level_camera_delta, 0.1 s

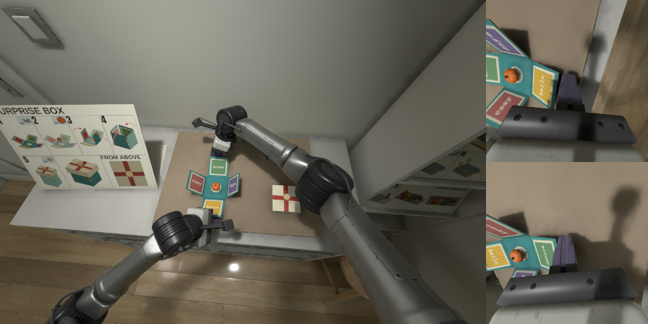R -101 610 383, -39 91 -17, 7 21 98, 0. L -91 612 133, 40 86 32, -6 37 -93, 0. Base. Head -4 60. Camera 660, 0 87 49, 100 0 0

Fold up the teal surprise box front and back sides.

R500491490497499500500 L501491511504500500500 B500500500 E501500
